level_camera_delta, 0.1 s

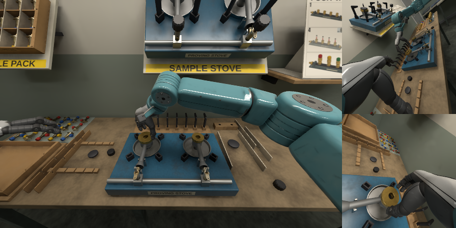R -95 299 338, 0 100 -2, -70 1 71, 58, tips 15 8 125, 21 82 126, 3 81 126. L -384 251 198, 19 96 18, -72 26 -65, 96, tips 16 36 106, 21 -130 107, 4 -130 108. Base. Head 0 33. Camera 437, 0 54 84, 100 0 0

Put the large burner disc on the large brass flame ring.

R542492507500500500516t500494500i500509500m500510500 L500500500t499500501i500500500m500500500 B500500500 E499500
